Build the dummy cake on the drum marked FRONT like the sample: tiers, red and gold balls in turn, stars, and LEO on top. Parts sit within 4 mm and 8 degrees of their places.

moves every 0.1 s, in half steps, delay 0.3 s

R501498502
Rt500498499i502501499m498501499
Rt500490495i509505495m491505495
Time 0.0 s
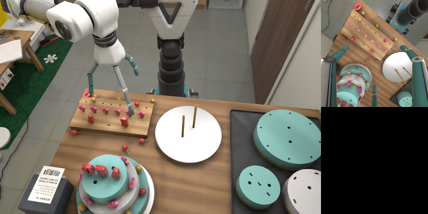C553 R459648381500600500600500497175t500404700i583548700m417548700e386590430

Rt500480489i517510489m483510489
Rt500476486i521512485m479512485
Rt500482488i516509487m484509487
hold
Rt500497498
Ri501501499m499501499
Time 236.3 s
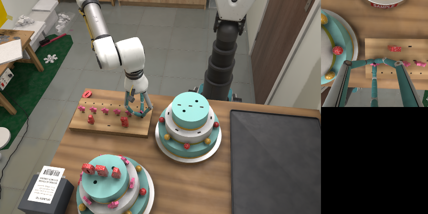C553 R471691389500600494420504560005t500492699i506502699m489506700e434588468

R506436506500498500500m510494496
R524422512494490500500
R548412520488478498500e490474538
R578406529480464496500e486476550
R602402535474454494500e486476554
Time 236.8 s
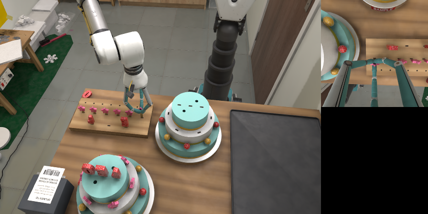C553 R471685389500600494420504560003t500493699i505501699m490505700e433587470

R618406537470450496500t500507497i490497496m512493495
R624412537468450496500i488496496m513492495
R620428533470456498500t500508497i488496495
R608446525476462498500m514492494
R580478511484476500500t500506498i490497496m512493495
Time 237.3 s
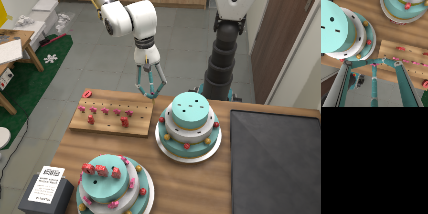C553 R484668393505598482410512541003t500493699i505501699m490505700e431581478

R552504496492486500500t500504498i492498497m510494496
R528514494
R514510496
Rt500505499
hold
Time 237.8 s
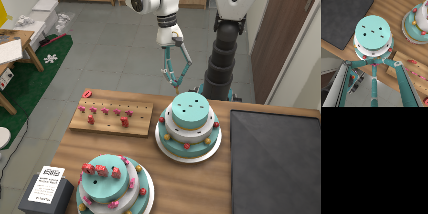C553 R506657396512594467402518513002t500493699i505502699m490505699e432579478

hold
hold
hold
hold
hold
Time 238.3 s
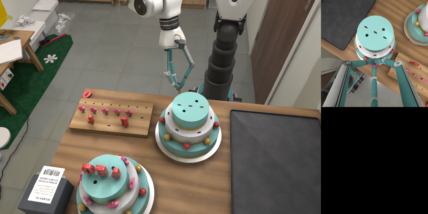C553 R508659396513594467402518512003t500493699i505502699m490505700e432579477

R502498500
R504500496e500496502
R506502490498498500500
R506502488
R506502488500496500500
R504502490i492499497m511495496
R504502492
R504504498500498500500
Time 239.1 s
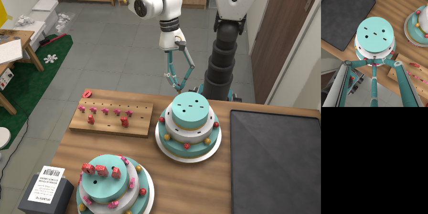C553 R508659394514593467402518511003t500493699i505502699m490505700e433578476

R504504500
R504504502
R504504500
R504504498
hold
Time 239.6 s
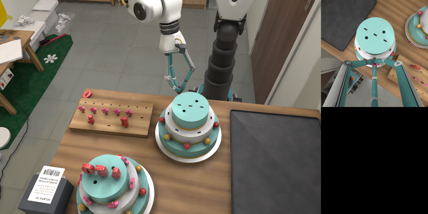C553 R509660393514593467402518509003t500493699i505502699m490506700e433579474

R502502498
R502502500
R504502498
R506502494
R506502492
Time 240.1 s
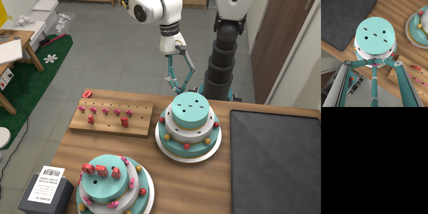C553 R509661392514593467402518509003t500493699i505502699m490506700e433579474

R506502490
R506502492500500498500i491499497m510493496
R506504492
R506506494
R506506494i492496497m510495497
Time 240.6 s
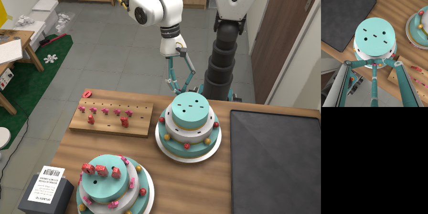C553 R509662391514593467402518509003t500493699i505502699m490506699e434579472

R506508494
R504508496
R504510498
R502510500
R502508500
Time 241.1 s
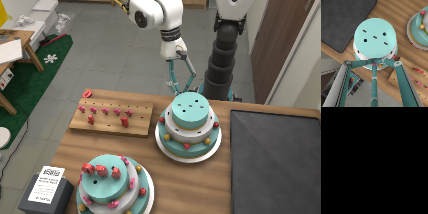C553 R510664389515593468402519509003t500493699i505501699m490506699e434580471

hold
hold
hold
R502500502i491497496m510494496
R502500504t500502498i495499497m507496497
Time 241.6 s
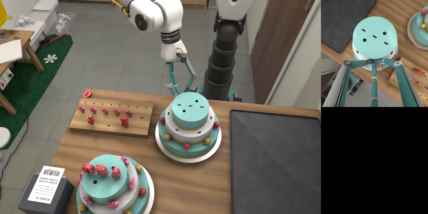C553 R510666389515593468402519509003t500493699i505501699m490505699e434581470

Rt500493500i505504499m498501499
R502498506t500485500i514510500m491506500
R502498506t500484501i515511501m489508501
R502498506i513509501m490506501
R502498506i505503501m496503501
R502496506
